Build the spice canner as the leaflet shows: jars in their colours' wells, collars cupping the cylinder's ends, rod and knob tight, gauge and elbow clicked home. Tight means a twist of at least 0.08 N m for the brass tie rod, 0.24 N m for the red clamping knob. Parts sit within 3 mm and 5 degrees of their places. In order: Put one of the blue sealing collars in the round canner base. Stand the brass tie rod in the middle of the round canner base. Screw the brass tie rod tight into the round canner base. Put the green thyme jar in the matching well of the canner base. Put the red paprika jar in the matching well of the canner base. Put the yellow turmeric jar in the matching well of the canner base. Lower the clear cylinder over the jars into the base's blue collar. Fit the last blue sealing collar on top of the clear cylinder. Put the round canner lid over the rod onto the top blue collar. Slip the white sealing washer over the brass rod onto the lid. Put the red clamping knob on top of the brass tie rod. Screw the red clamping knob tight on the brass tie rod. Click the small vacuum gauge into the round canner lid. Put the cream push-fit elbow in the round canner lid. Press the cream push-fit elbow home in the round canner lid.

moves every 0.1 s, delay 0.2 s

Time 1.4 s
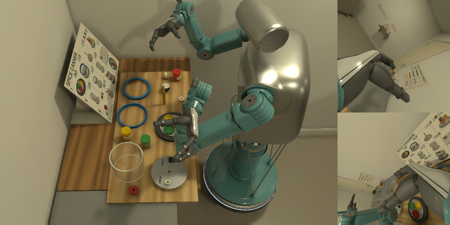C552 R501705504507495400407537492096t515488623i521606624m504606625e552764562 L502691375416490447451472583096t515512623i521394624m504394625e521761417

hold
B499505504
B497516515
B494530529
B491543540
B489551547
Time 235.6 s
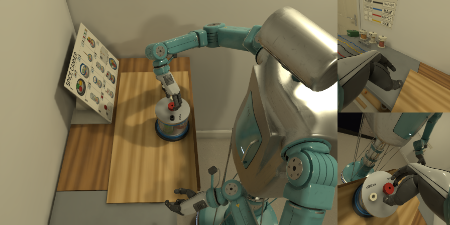C552 R507746463499600499544500410056t515511624i524583625m506583626e555705519 L507758360437557553564500577020t515477624i515429625m507457574e573722286

R488509534500518500500
R487518534500518500500
R486522534500518500500
R487525534501518500500
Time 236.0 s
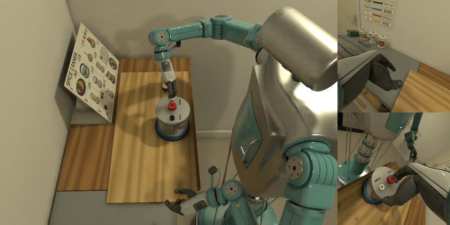C552 R503745478500600499520499402057t515511624i524583625m506583625e562702524 L507758360437557553564500577020t515477624i515429625m507457574e573722286

R489525533501518500500
R492525533501518500500
R495526533500518500500
R499527532500518500500
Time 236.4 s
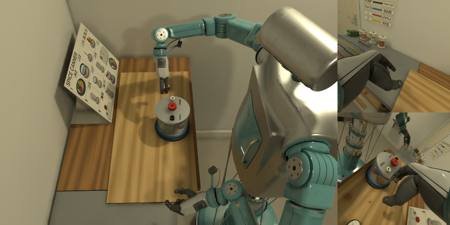C552 R498756492500600500493500400057t515511624i524583625m506583625e566702526 L507758360438558553564500577020t515477624i515429625m507457574e573722286

R502528532501518500500
R505528532501518500500e515498506
R506527530501517501500
R505521523500513501500
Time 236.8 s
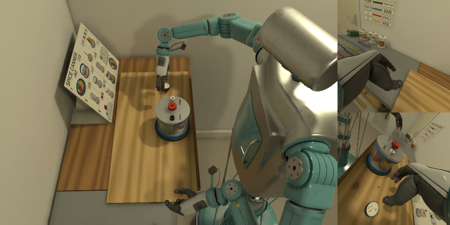C552 R498767506501600500467500406057t515511624i524583625m506583625e572703528 L507758360438558553564500577020t515477624i515429625m507457574e573723286

R504513515500508500500
R502507507500504500500
R500503503
hold
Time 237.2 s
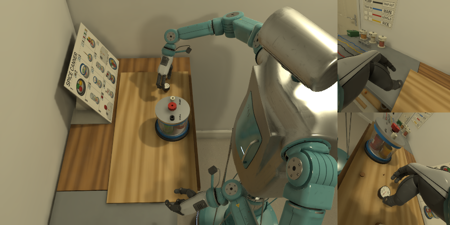C552 R500775514500600500452500412057t515511624i524583625m506583625e575703528 L507758360437558553564500577020t515477624i515429625m507457574e573723286

R500500500
hold
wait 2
R500505499
R500510499
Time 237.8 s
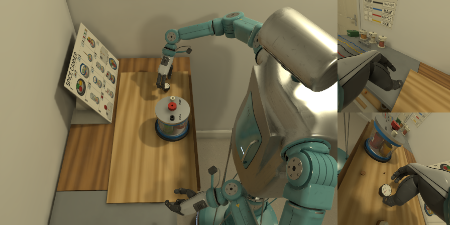C552 R500776515500600500451500413057t515511624i524583625m506583625e575703528 L507758360437558553564500577020t515477624i515429625m507457574e573723286

R501513499
R501514500
R500513500
R500510500
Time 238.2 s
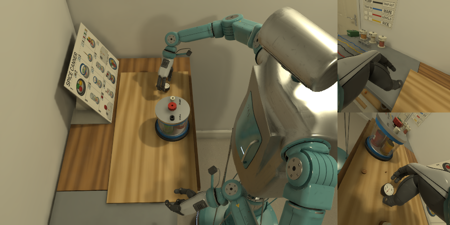C552 R500780514500600500452500413057t515511624i524583625m506583625e574706527 L507758360437558553564500577020t515477624i515429625m507457574e573723286

R500505500
hold
hold
Rt500504500i500497500m500497500
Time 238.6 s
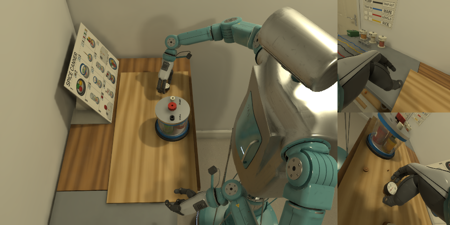C552 R500783515500600500451500413057t515511624i524583625m506583625e573708526 L507758360437558553564500577020t515477624i515429625m507457574e573723286

Rt500506500i500495500m500495500
Rt500506500i500495500m500495500
Rt500505500i500495500m500495500
Rt500504500i500495500m500495500
Rt500504500i500495500m500495500
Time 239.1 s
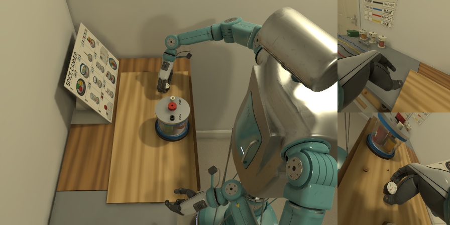C552 R500783515500600500451500413046t515517624i524578625m506578626e573708526 L507758360437558553564500577020t515477624i515429625m507457574e573723286

Ri500495500m500495500
Rt500504500i500495500m500495500
Rt500504500i500495500m500495500
Rt500499500i500495500m500499500
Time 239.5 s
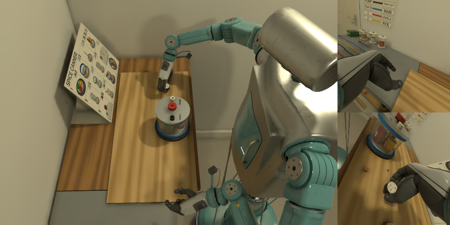C552 R500783515500600500451500413037t515520624i524572625m506572626e573708526 L507758360437558553564500577020t515477624i515429625m507457574e573723286

Ri500498500
Rt501516496i499493498m500492497
Rt503533490i498487496m500484494
Rt503533490i498487496
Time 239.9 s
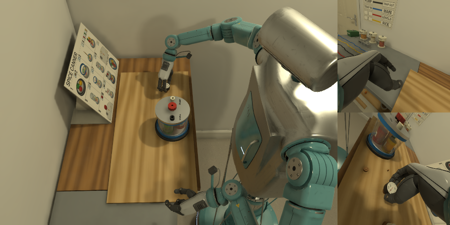C552 R500783515500600500451500413034t515520624i524569625m506570625e573708526 L507758360437558553564500577020t515477624i515429625m507457574e573723286

Ri498486496m499485494
Rm499484494
hold
hold
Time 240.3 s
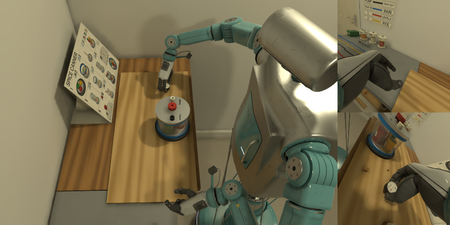C552 R500783515500600500451500413031t515523624i524569625m506570625e573708526 L507758360437558553564500577020t515477624i515429625m507457574e573723286

R500494500
R499486499500501500500
R498478492
R496472483
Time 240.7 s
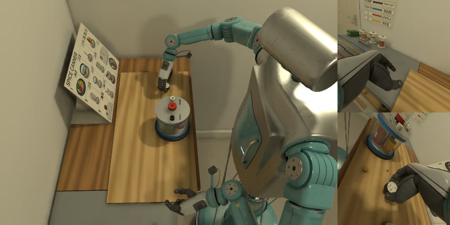C552 R500781515500600500451500413031t515523624i524569625m506569625e574706527 L507758360437558553564500577020t515477624i515429625m507457574e573723286

R494466474
R493463467500501500500t503532489i498485496m500484494
R495463464t503536486i498482494m500482493
R498465463t504540484i497480494m500480492
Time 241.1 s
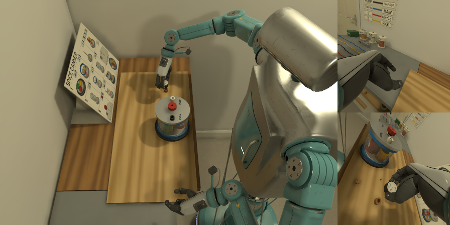C552 R498767504500600501450500413031t515523624i524569625m506569625e575700530 L507758360437558553564500577020t515477624i515429625m507457574e573723286

R501467461499501500500t504541482i497479493m499479491
R505469460
R509471458e498488503
R511473457e496492501
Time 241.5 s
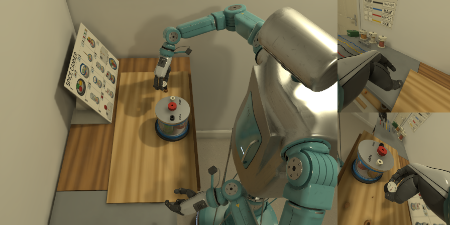C552 R498754490500600500449500414031t515523624i524569625m506570625e575696531 L507758360437558553564500577020t515477624i515429625m507457574e573723286

R512473457500501500500
R512474456
R512479456499501499500
R511485456499501499500
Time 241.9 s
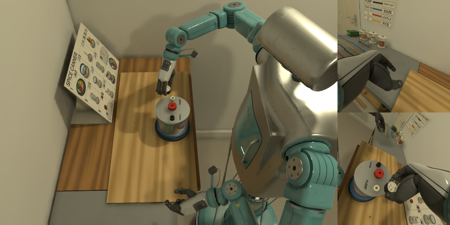C552 R503741470500600501448501414031t515524624i524569625m505570625e572694531 L507758360437557553564500577020t515477624i515429625m507457574e573722286

R509499456
R506511457499501500500
R504520467
R503521480
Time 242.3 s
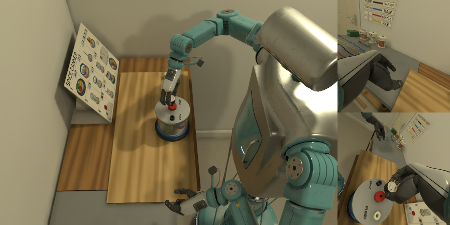C552 R507740451500600500447500415031t515524624i524569625m505570625e565702525 L507758360437558553564500577020t515477624i515429625m507457574e573722286

R502515492
R500506498
hold
R500501500
